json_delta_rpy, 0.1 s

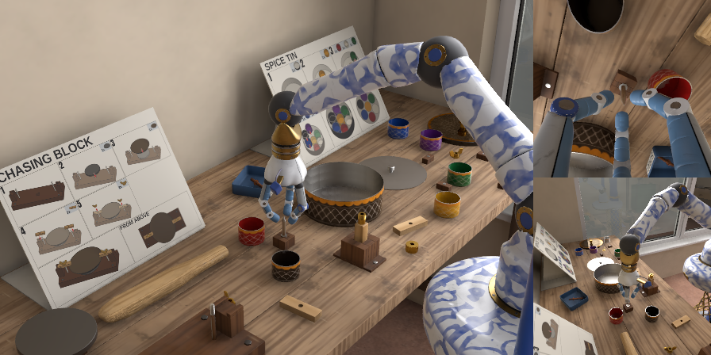R 577 195 80, 1 1 -100, 97 24 1, 24, tips 0 -20 147, 17 10 147, -17 10 147. Base. Camera -612 959 941, 75 -45 -48, -52 -85 -1

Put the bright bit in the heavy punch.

{"arm": {"position": {"x": 0.2, "y": 0.3, "z": -6.8}, "rotation": {"roll": -0.1, "pitch": 0.1, "yaw": 0.0}}}
